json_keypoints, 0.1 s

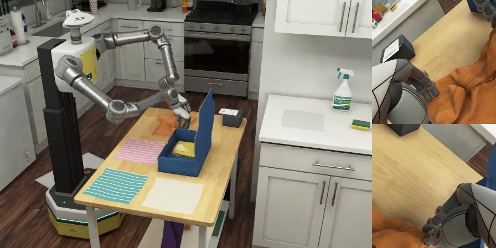R 719 -91 55, -21 1 -98, 98 -4 -21, 0, tips 17 41 136, 26 54 136, 7 55 136, -11 51 131. L 668 116 43, 0 0 -100, -99 13 0, 45, tips 14 -20 134, 25 -82 135, 7 -82 135, -11 -82 131. Base. Camera 1223 -2333 1245, -19 87 -45, 98 21 0
{"right": {"points": [745.1, -92.0, 172.5, 709.6, -90.7, 57.4, 729.1, -91.5, 53.1], "thumb": [16.8, 41.0, 136.0], "index": [26.1, 53.8, 135.6], "middle": [6.6, 55.0, 135.7], "ring": [-11.2, 51.2, 131.3]}, "left": {"points": [668.4, 115.7, 163.3, 635.8, 120.2, 43.4, 700.5, 111.4, 43.3], "thumb": [13.6, -20.3, 134.3], "index": [24.9, -81.9, 135.5], "middle": [6.6, -81.8, 135.5], "ring": [-11.1, -82.3, 131.4]}, "base": [0.0, 0.0, 0.000]}

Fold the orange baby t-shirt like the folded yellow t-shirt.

{"right": {"points": [745.0, -91.8, 172.6, 709.6, -90.4, 57.5, 729.1, -91.3, 53.2], "thumb": [18.7, 57.1, 131.0], "index": [23.8, 47.3, 133.5], "middle": [6.3, 52.3, 134.1], "ring": [-11.2, 51.1, 131.3]}, "left": {"points": [668.2, 115.4, 151.9, 635.6, 119.8, 31.9, 700.6, 111.0, 31.9], "thumb": [13.6, -20.0, 134.3], "index": [24.7, -81.4, 135.7], "middle": [6.5, -82.3, 136.1], "ring": [-11.0, -82.3, 131.4]}, "base": [-0.1, 0.0, 0.000]}
